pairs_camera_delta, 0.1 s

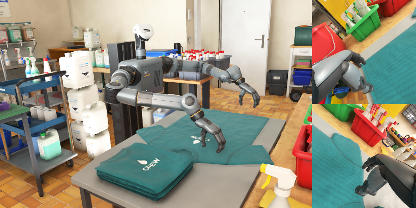R 248 185 1150, 5 95 30, 82 13 -56, 61, tips 17 10 124, 27 86 125, 6 88 125, -16 89 121. L 572 1 1604, 5 95 30, -82 -13 55, 66, tips 17 -6 124, 27 -88 125, 6 -89 124, -16 -89 121. Base. Camera 597, -6 -95 -29

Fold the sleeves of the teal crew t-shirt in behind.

R: position x=+1 y=+15 z=+3 rotation rx=+0.0 ry=+0.1 rz=+0.0 grip=+3 thumb thumb_x=+0 thumb_y=-4 thumb_z=+0 index index_x=+0 index_y=+1 index_z=+0 middle middle_x=+0 middle_y=-1 middle_z=+0 ring ring_x=+0 ring_y=-1 ring_z=+0 | L: position x=+7 y=+27 z=+9 rotation rx=-0.1 ry=+0.0 rz=-0.1 grip=-7 thumb thumb_x=+0 thumb_y=-7 thumb_z=+0 index index_x=+0 index_y=+4 index_z=+0 middle middle_x=+0 middle_y=+3 middle_z=+0 ring ring_x=+0 ring_y=+1 ring_z=+0
